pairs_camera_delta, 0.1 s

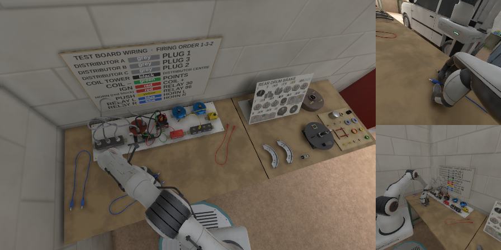R -182 293 938, 21 28 94, 69 64 -34, 10, tips 24 45 155, 25 89 157, 9 62 105, -14 57 94, -31 56 84. Base. Camera 989, 11 -43 -89

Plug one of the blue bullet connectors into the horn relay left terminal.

position x=-1 y=+2 z=+4 rotation rx=+0.0 ry=+0.0 rz=+0.0 grip=-1 thumb thumb_x=+0 thumb_y=-1 thumb_z=+0 index index_x=+0 index_y=-1 index_z=+0 middle middle_x=+0 middle_y=+0 middle_z=+0 ring ring_x=+0 ring_y=+0 ring_z=-1 little little_x=+1 little_y=+0 little_z=+0
